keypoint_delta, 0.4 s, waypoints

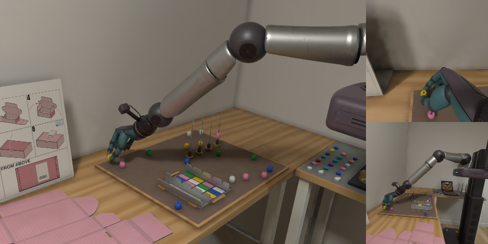R -187 550 1103, -45 86 -22, -44 0 90, 6, tips 15 29 124, 17 56 125, 6 44 71, -10 40 63, -21 40 57. Base. Camera 593, 3 35 94, 100 -9 0

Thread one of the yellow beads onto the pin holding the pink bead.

R562422532497501505502501494t502516495i502484494m500500495r500500496l501501497 B500500500
